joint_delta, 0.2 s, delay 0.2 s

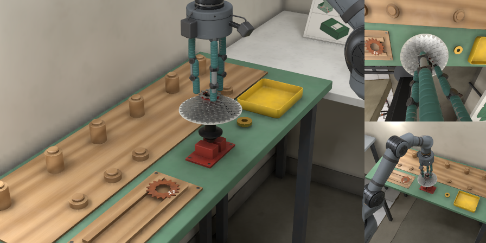R joints 21 -5 43 83 -17 63 -79, 620 -176 168, 0 1 -100, 71 -70 0, 48. Torso joints 865. Base. Camera -37 899 775, 50 -72 -48, -83 -55 -3

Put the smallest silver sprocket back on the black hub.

R501500502501501496500494 B500500500
